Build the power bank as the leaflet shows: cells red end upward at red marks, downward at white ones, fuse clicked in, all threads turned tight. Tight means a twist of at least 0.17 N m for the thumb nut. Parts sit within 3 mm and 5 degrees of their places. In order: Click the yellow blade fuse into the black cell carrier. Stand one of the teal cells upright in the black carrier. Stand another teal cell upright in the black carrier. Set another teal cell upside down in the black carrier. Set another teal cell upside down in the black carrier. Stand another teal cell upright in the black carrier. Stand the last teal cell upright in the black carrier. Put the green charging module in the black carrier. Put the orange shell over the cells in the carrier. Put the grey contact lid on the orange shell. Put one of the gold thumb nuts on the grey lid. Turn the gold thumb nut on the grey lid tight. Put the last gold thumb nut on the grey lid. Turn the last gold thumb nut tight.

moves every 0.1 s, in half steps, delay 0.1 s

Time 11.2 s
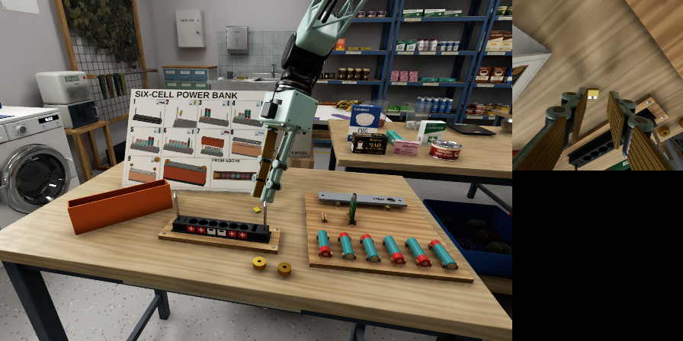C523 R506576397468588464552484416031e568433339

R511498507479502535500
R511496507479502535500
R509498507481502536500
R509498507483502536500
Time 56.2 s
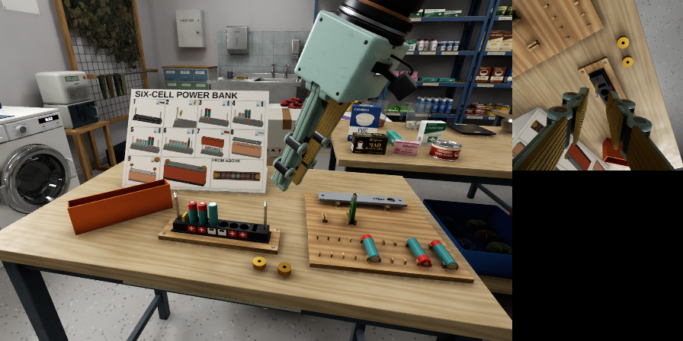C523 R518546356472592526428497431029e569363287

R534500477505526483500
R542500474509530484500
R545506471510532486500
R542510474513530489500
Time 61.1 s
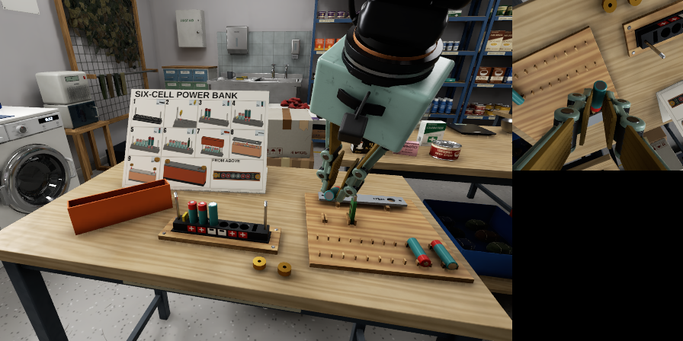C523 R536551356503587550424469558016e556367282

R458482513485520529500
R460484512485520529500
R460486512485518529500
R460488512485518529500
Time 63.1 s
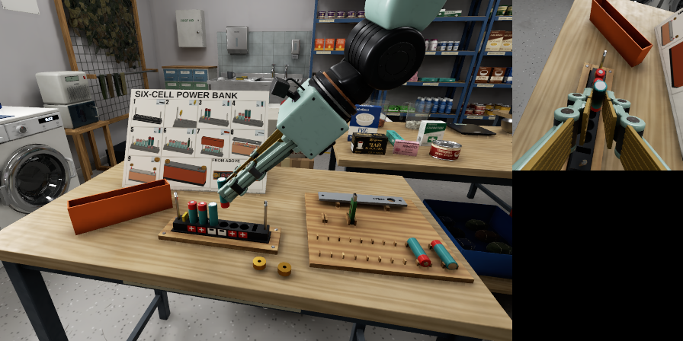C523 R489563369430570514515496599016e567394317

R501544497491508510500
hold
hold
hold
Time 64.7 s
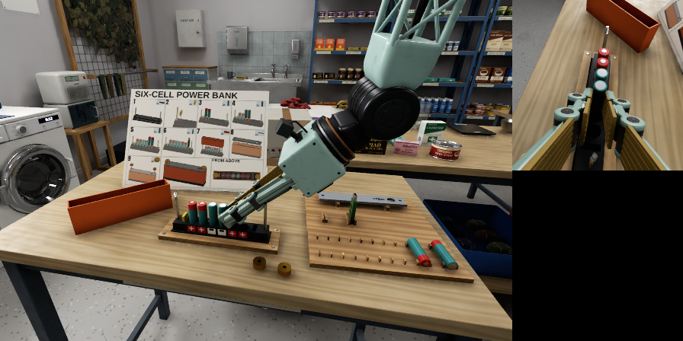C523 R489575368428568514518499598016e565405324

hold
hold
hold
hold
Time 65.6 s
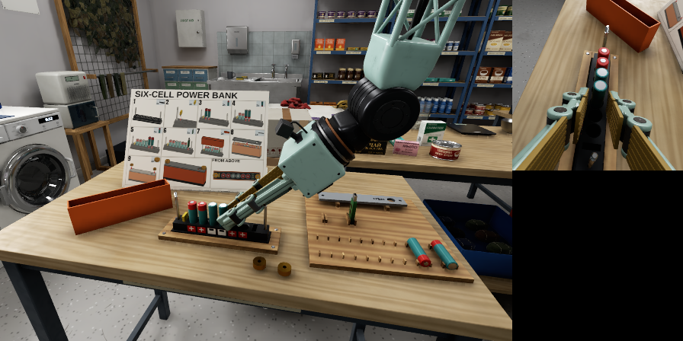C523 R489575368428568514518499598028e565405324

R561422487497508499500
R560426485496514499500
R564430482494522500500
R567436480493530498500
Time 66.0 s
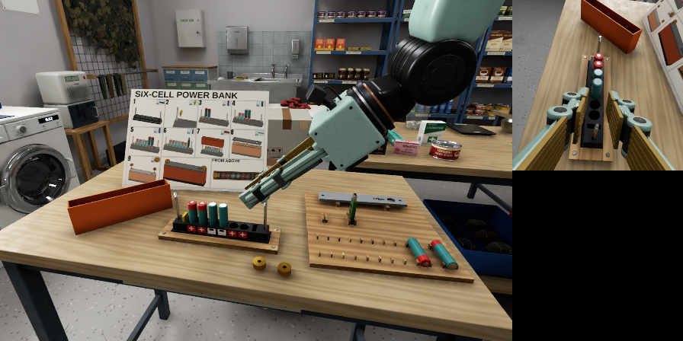C523 R505557364430568521529501596028e576386314

R567446480491534499500
R568456478491536499500
R568466478490536497500
R566472476492536494500
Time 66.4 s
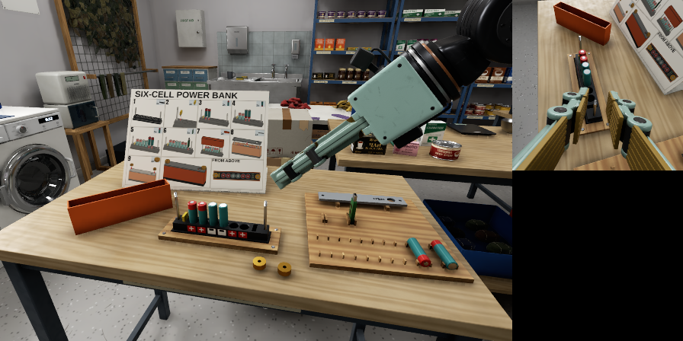C523 R520546359437570535554506584028e582372304

R568480476492536494500
R568486476492536494500
R566492476492536494500
R566496476491536493500
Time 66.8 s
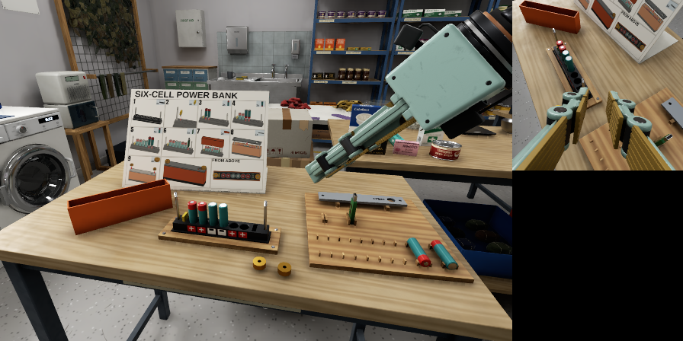C523 R535542354450573546574509566028e585364295

R566502476491536493500
R567508474489538493500
R566512476490538491500
R566518476490536491500
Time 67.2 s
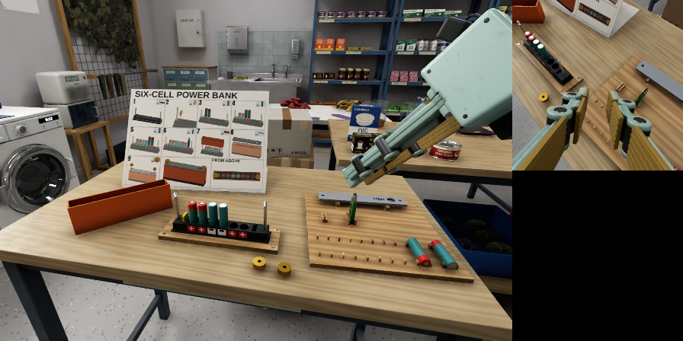C523 R548543349463578551588511546028e585361291

R568526476490536491500
R569532480490538491500
R567540480488538490500
R568550482487536488500
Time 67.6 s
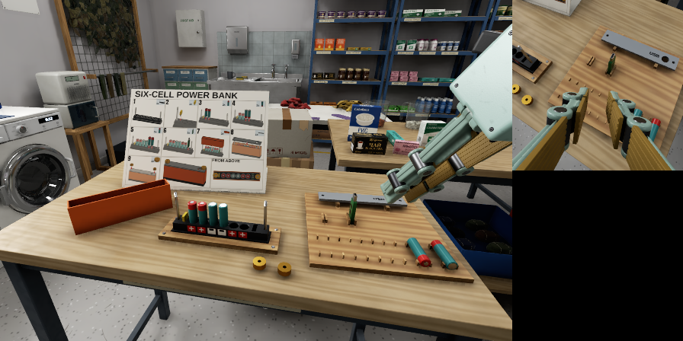C523 R562548344481583553597509521028e583361290

R563564486487536488500
R555574493489536487500
R539586507490532489500
R525586517492524490500
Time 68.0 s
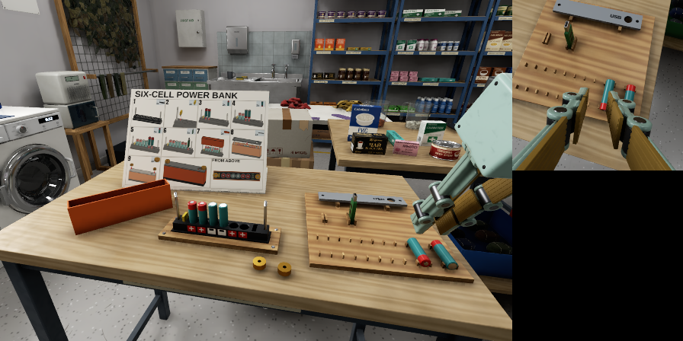C523 R576565342501588547600503493028e576373301

R513554512495514493500
hold
R499500498
hold
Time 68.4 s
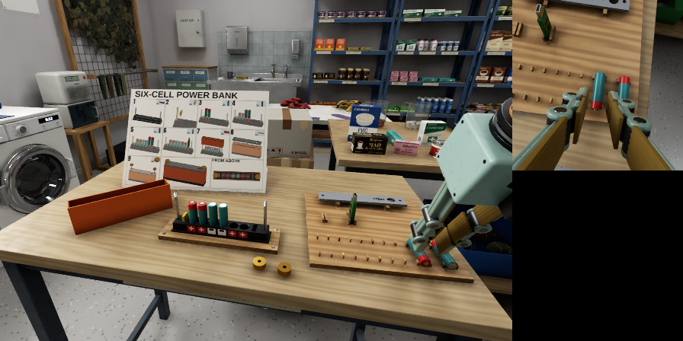C523 R578572344506589545599500487028e573378306

hold
hold
R501520510
R504538518
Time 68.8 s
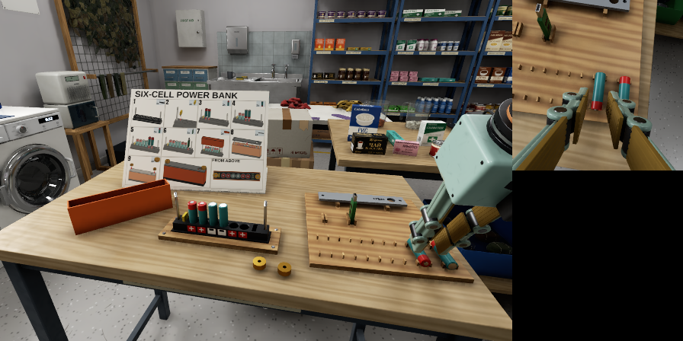C523 R577573344506589545599500486028e572379306

R505540520
R502526512
R501512508
hold
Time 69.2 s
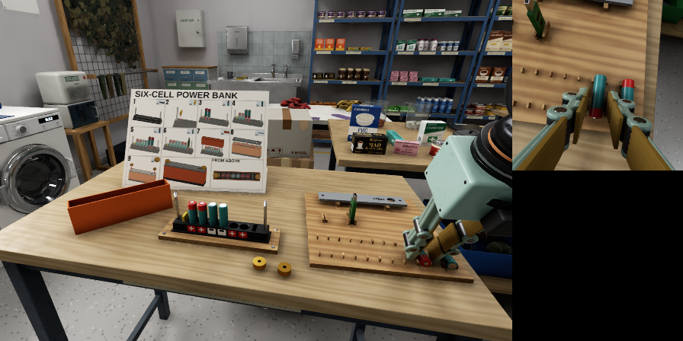C523 R578580348506589545599500486028e572386312

hold
hold
R500500500500500500471
hold
hold
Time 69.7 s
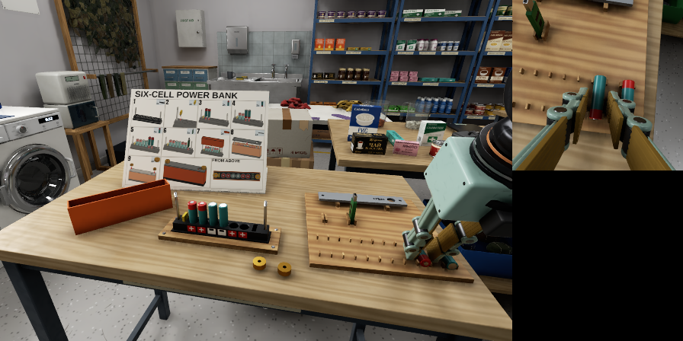C523 R578580348506589545599500486028e572387313

hold
hold
hold
hold
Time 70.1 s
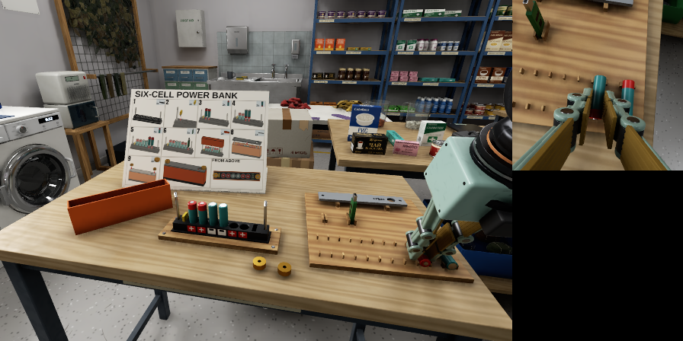C523 R578580348506589545599500486016e572387313

hold
R496470499499506503500
R488438502498512505500
R470420504495520510500
R450424514493526515500
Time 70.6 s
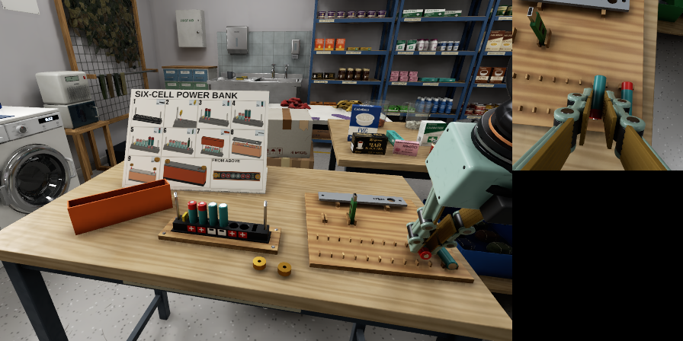C523 R577573348506589544598502482016e573380307

R440436515490526519500
R437448514489526523500
R440460515490524525500
R443466514488522526500
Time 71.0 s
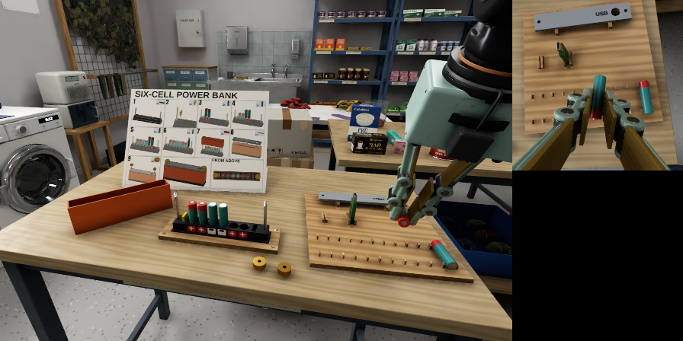C523 R563558351502593536590514459016e576365292

R446470515488522526500
R448474516486522526500
R450476516484522527500
R453476517484522527500
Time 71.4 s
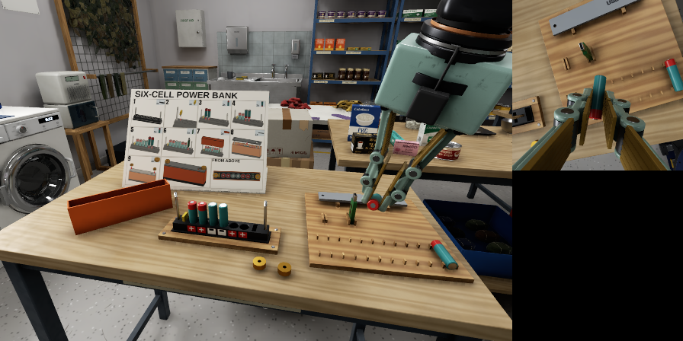C523 R553554353492595529580524444016e578363290

R453476517484520527500
R454480514484520527500
R454478519487520528500
R458486513485518529500
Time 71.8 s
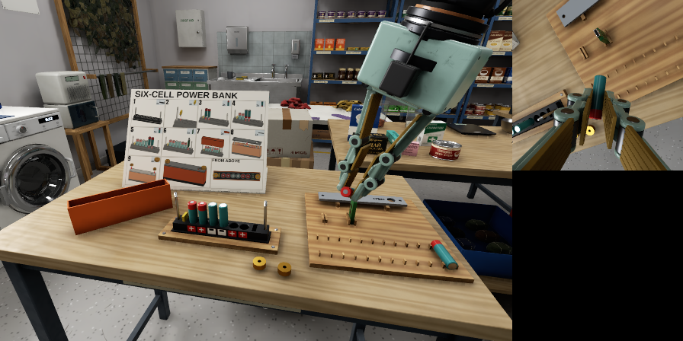C523 R543550355478595520563530429016e581362291

R457488515485518529500
R458492513485518529500
R459494510485518531500
R459494510484518531500
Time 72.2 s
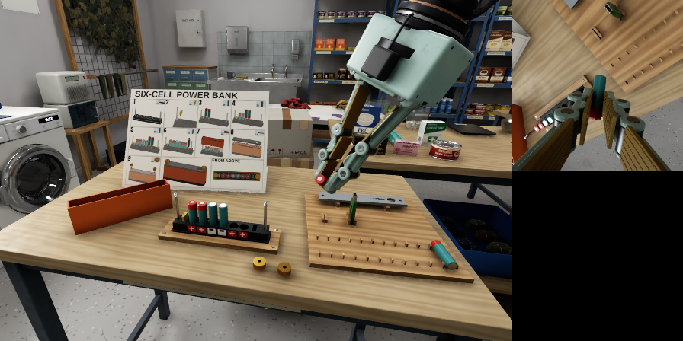C523 R533547358462592514546532417016e584365295

R460496512484518531500
R457500511483516529500
R455502510485516529500
R453504510485518531500
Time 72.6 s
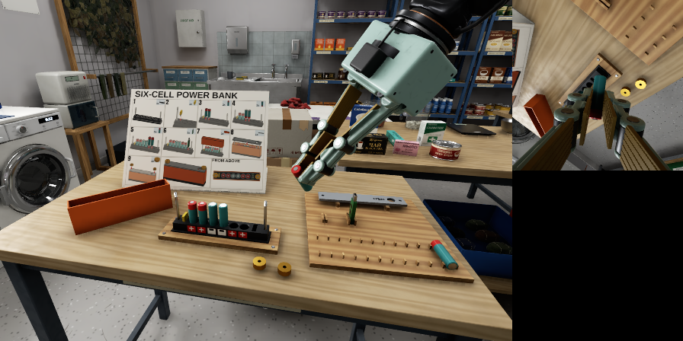C523 R523546360445583510527529408016e586370302

R453508510485518531500
R452512513485516531500
R449518512484516531500
R445522513484518531500
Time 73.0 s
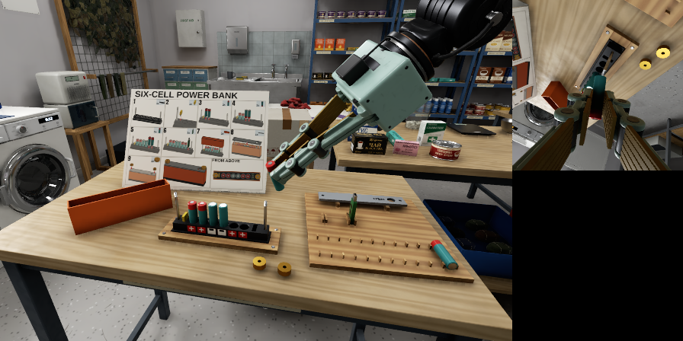C523 R512547363430571509510522403016e585378310

R445534511485518531500
R448546510485518531500
R458560508485520529500
R468570505484520527500
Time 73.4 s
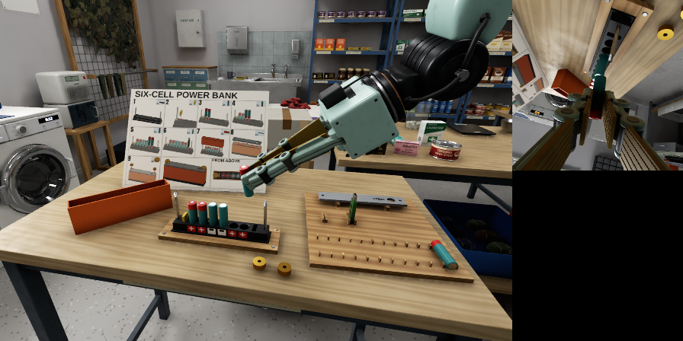C523 R498554367417554513491509401016e579398324

R482574502488514519500
R494572500493508509500
R499544496
R501518496
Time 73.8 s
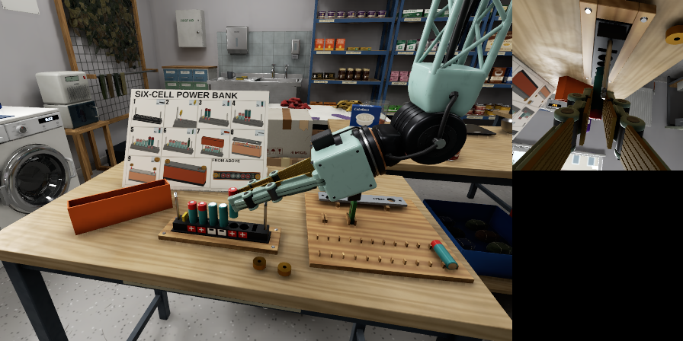C523 R494568368412545516482500402016e576415333

hold
hold
hold
hold
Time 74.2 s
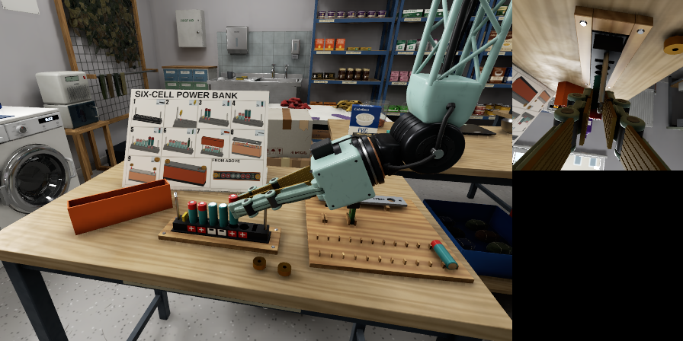C523 R494569367413546517481500402016e575415333

R500514500
R499528498
R500532500
R502524499
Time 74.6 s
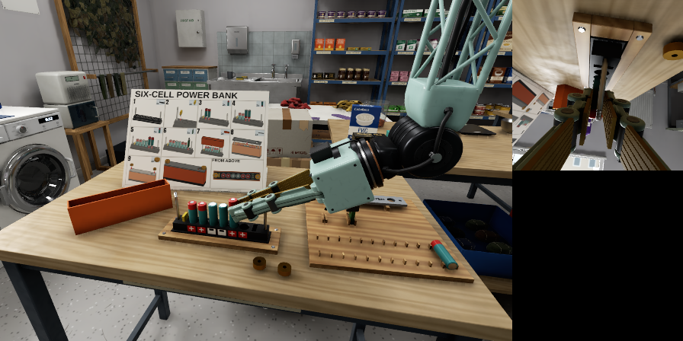C523 R494572367413546516482500402016e575417334

R500512500502500499500
hold
hold
R500502500500500500512
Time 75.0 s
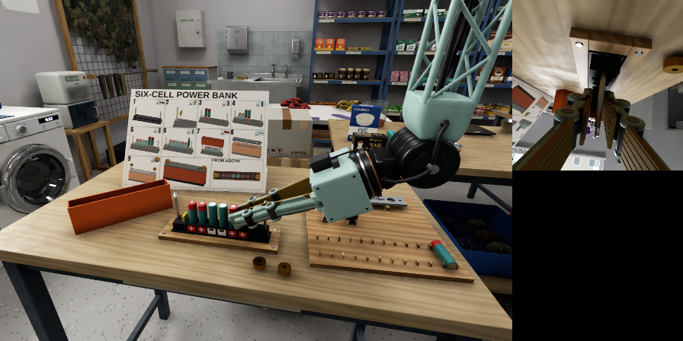C523 R494575367413545517482501402016e574420336

hold
hold
hold
hold
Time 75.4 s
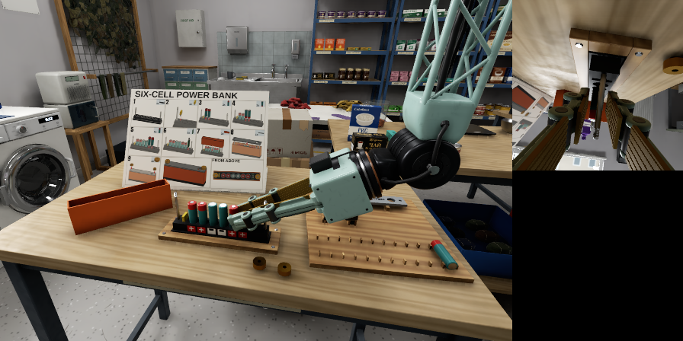C523 R494576367412545517482501402028e574421336

hold
R520470497
R542438493
R554416491
R553416494
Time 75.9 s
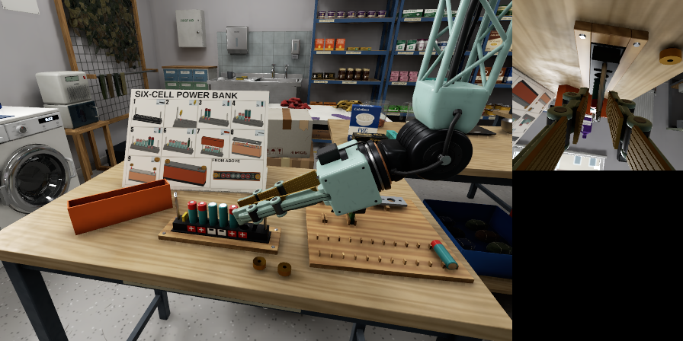C523 R499569366413545517481501402028e579414334

R560416496503488501500
R573422497510478503500
R584436502512472504500
R587448501512470504500
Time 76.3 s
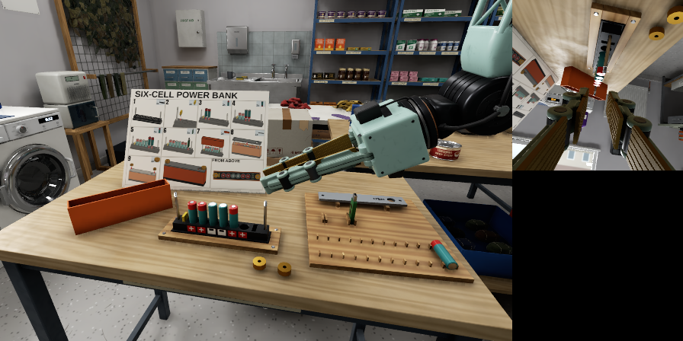C523 R513551365412545514487505401029e593398328

R591462504513468502500
R591474504515464499500
R584486504514464497500
R576496505513464495500
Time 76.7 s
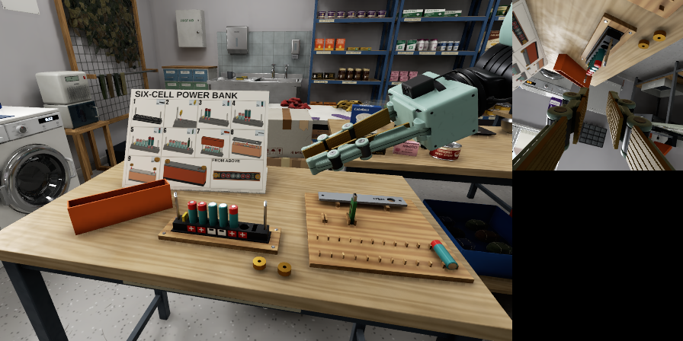C523 R532542365410544498510516402028e611393328

R569502503513464493500
R565508502512466492500
R560510502513466489500
R558514503513466489500
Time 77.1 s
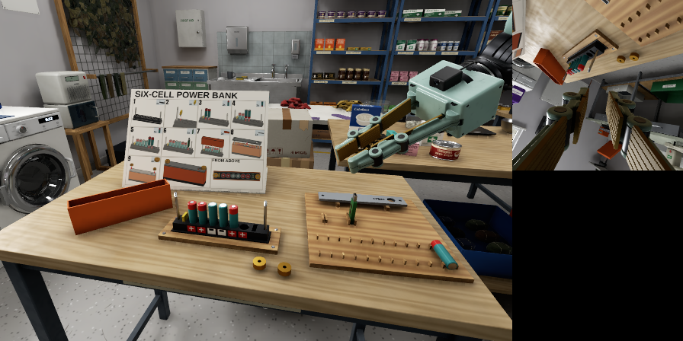C523 R550542366416550478538525411029e621395329

R558516503510466488500
R556518503510466486500
R554520502509466484500
R554522502509466484500
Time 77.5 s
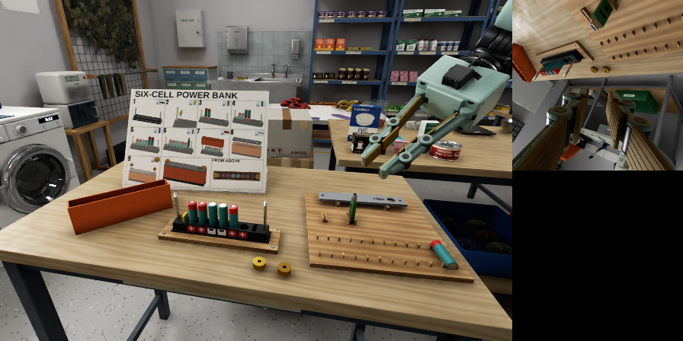C523 R561544366426558465558528424028e623397331

R554528502507466483500
R555530499506466481500
R554536498506466481500
R556538497504466482500
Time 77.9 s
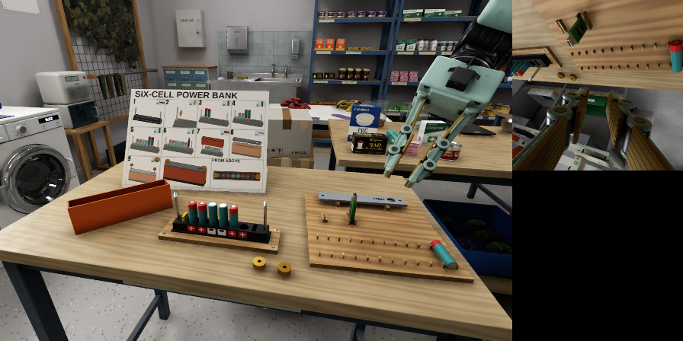C523 R574550366446569451580523445028e620401334

R554544496501466480500
R551550494499466479500
R545558488496466478500
R539562484497466480500
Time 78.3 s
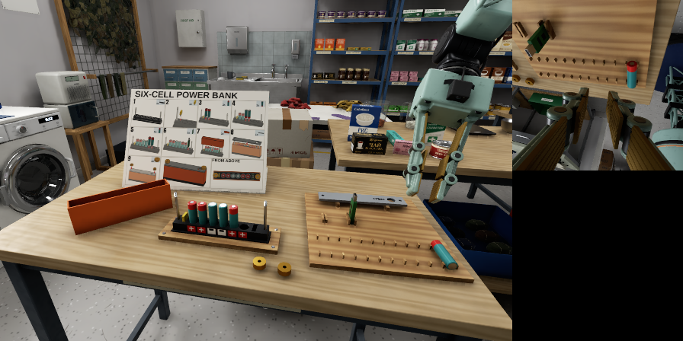C523 R585559365465574442592514463028e617407337

R525564476496468482500
R513558472497474484500
R502536482499484490500
R500512494
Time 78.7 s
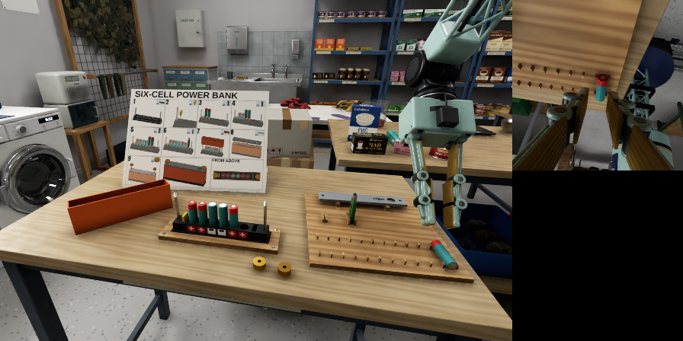C523 R591572360487574434599502483028e609417342

hold
hold
R499518485
R499532473
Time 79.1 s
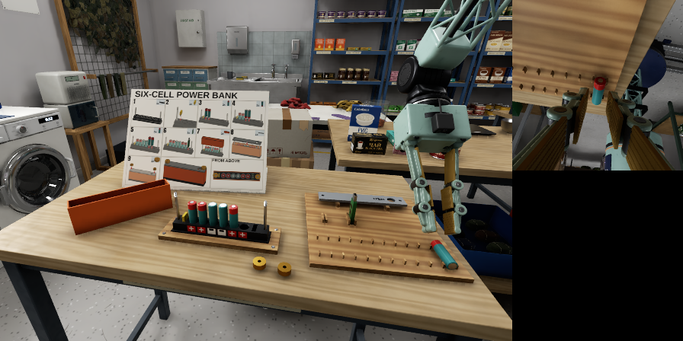C523 R591573360491574434599500486028e607418342

R499532473
R500522481
R499512490
hold
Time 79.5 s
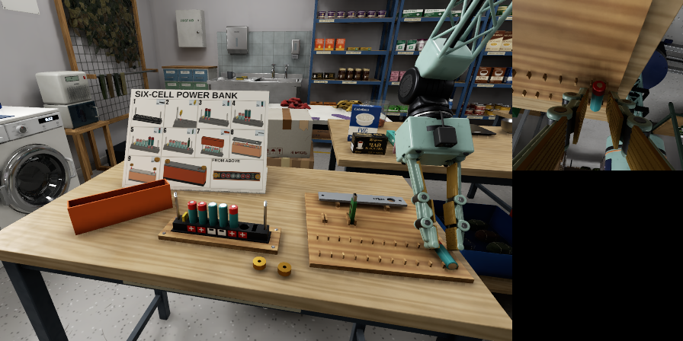C523 R591580354491574434599500486028e606420343

hold
hold
R500500500500500500471
hold
hold
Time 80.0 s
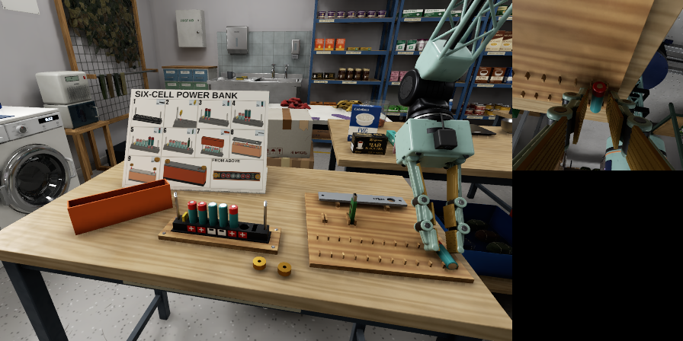C523 R590580354491574434599500486029e606420343

hold
hold
hold
hold
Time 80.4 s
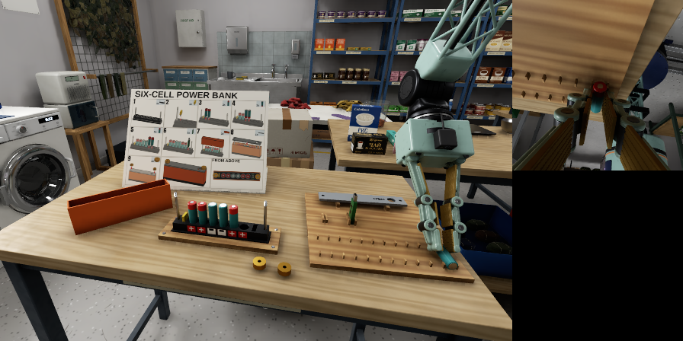C523 R590580354491574434599500486016e606420343

hold
R498474501503500508500
R494448500505498515500
R482438502511498524500
R472446504511498530500
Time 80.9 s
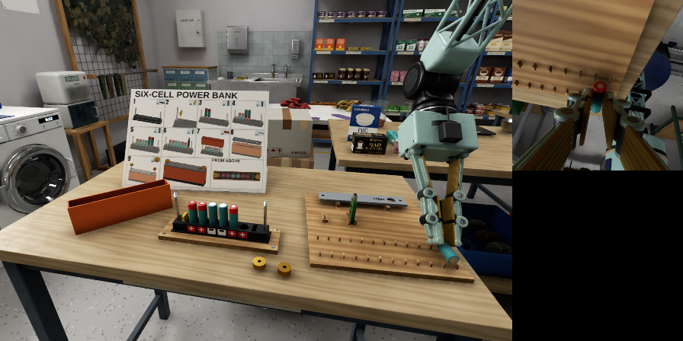C523 R589573354486576437599508488016e609411338

R464452506510496535500
R458458507513494536500
R453464506515494535500
R453466506517494534500
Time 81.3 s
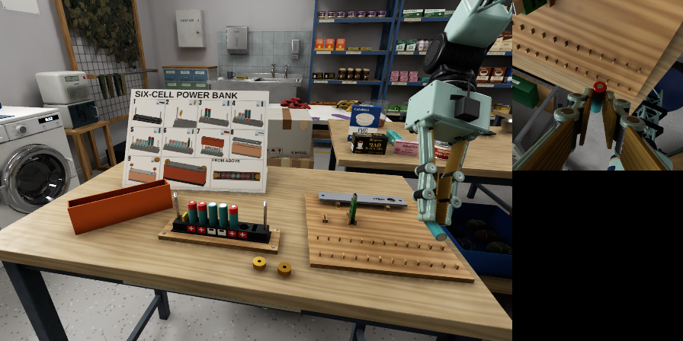C523 R581563355470577444594533495016e612401333

R455470505517494534500
R455472505518494534500
R453474506520494531500
R453474506520494531500
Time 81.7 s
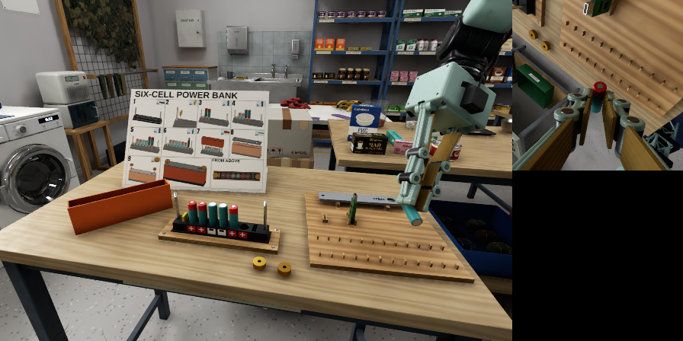C523 R572557356457576451585552505016e613396330

R453478506522494531500
R454482508523494530500
R453482506525494527500
R454482508526494527500
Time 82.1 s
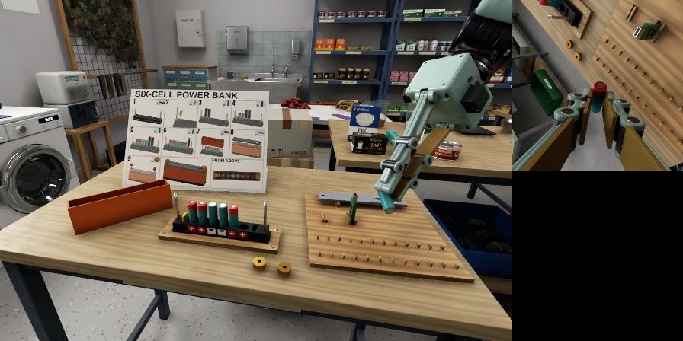C523 R560551358442572462570568522016e614391326

R453482506528494524500
R453484506530494523500
R451486507531494521500
R450488507532494518500
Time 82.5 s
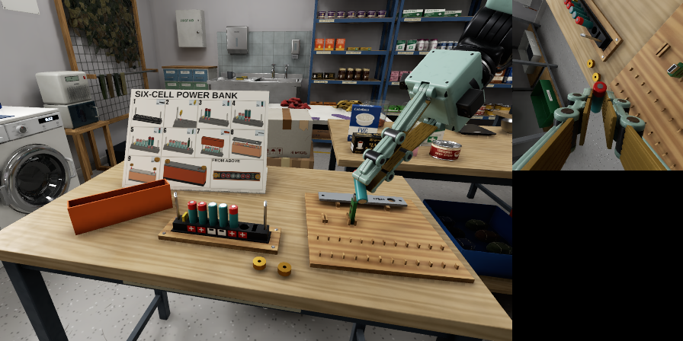C523 R551548359433569472558572539016e613388324

R449488506533492516500
R449490506533492516500
R450492507534492513500
R448492508535490509500
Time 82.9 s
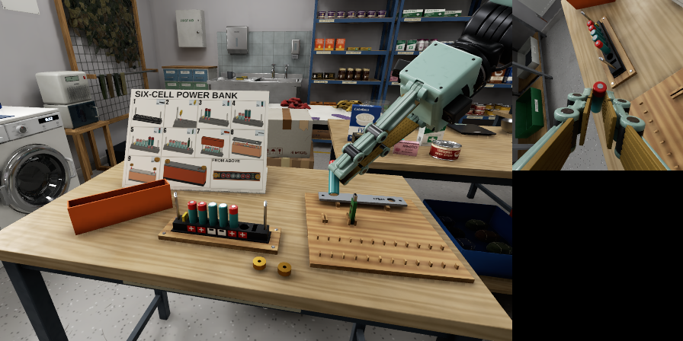C523 R540546361426566485546566560016e608384321

R445494507534490507500
R443498506536490506500
R441502506536490504500
R439504507535490502500
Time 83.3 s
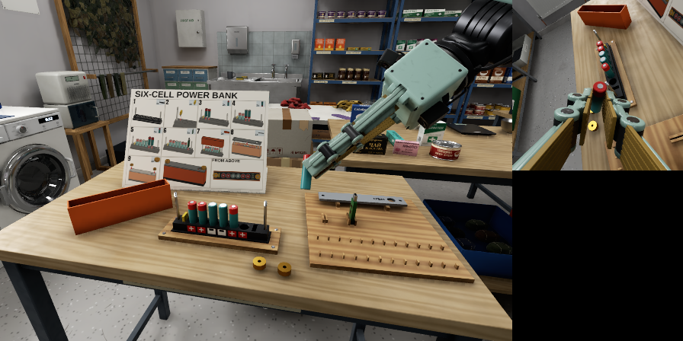C523 R528544362424564496537549579016e601382318

R437510508534488501500
R435516508535488498500
R435526508535488496500
R437538508534486494500
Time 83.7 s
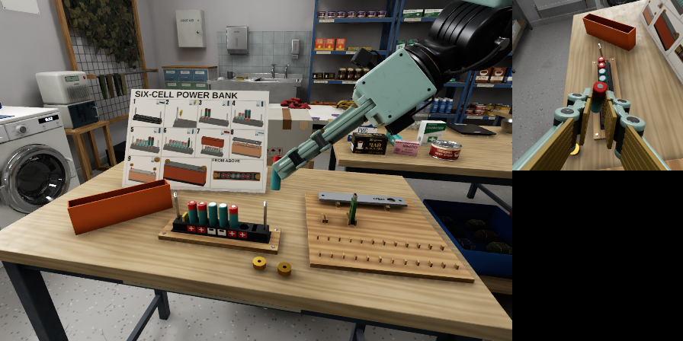C523 R514546364424564505529527592016e590383316

R441560508531486493500
R451576505529490492500
R472582504518496496500
R489572500
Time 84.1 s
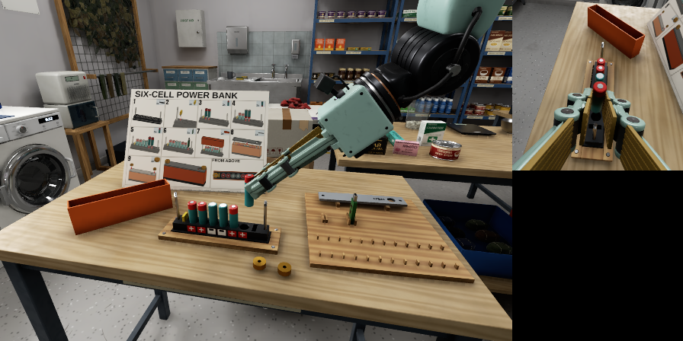C523 R502559366426567512519503598016e577391319

R498544501502500499500
hold
hold
R500500500
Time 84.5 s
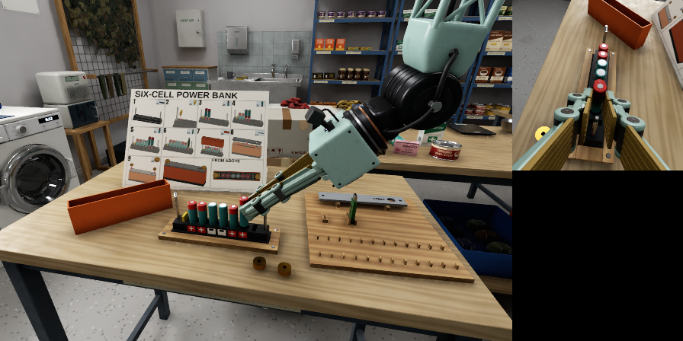C523 R500569366426566514518500598016e574399323

hold
hold
R500514500
R500528500
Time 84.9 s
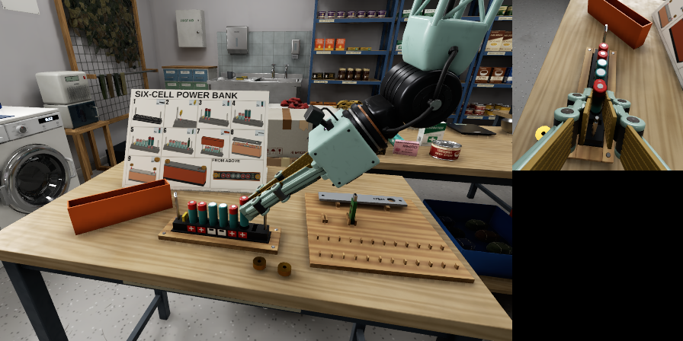C523 R500569366427567514518500598016e574399323

R498530501
R500522500
R500512500
hold
